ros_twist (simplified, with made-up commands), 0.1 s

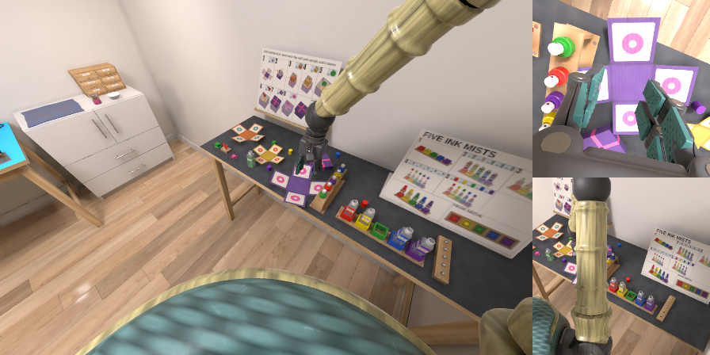R 643 -37 138, 0 0 -100, 39 92 0, 50. Camera 129 16 623, 67 14 -73, 21 -98 0

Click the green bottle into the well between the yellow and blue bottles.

twist: {linear: {x: 0.098, y: 0.223, z: -0.003}, angular: {x: 0.01, y: 0.00, z: 0.05}}
gripper: {position: 0.054}
